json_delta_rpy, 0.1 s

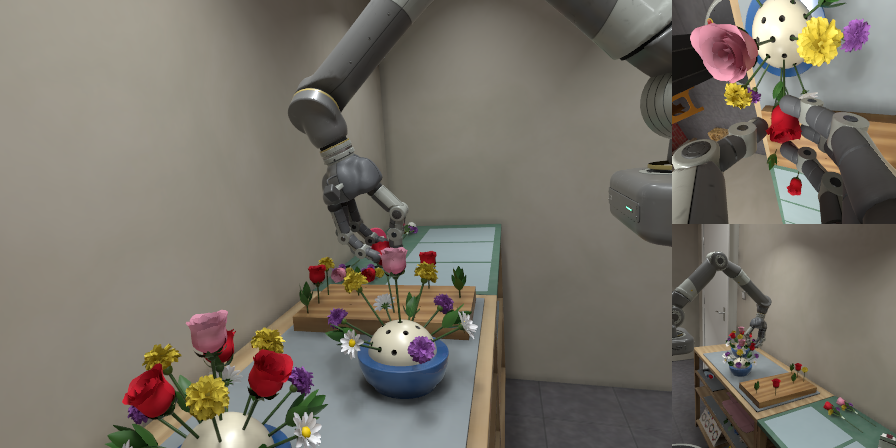R 554 8 240, -30 -16 -94, 95 -13 -28, 36, tips 0 -30 175, 30 4 177, 0 29 178, -30 7 177. Base. Camera 321 837 426, 35 -92 -16, -94 -34 -9

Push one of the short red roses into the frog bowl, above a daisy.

{"arm": {"position": {"x": -0.5, "y": 0.5, "z": -3.0}, "grip": 0.14}}
